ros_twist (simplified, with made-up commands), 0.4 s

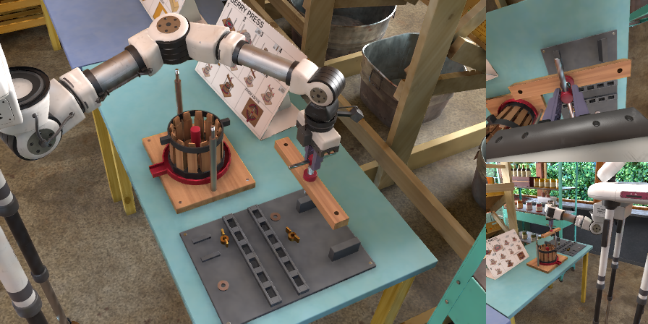R 818 -198 217, 1 0 -100, 0 -100 0, 20. Base. Camera 276 -909 1135, 31 61 -73, 91 -42 3

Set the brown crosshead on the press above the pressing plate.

twist: {linear: {x: -0.105, y: 0.168, z: 0.122}, angular: {x: 0.00, y: 0.00, z: 0.00}}
gripper: {position: 0.000}
cmd_vel: {linear: {x: 0.000, y: 0.000}, angular: {z: 0.000}}
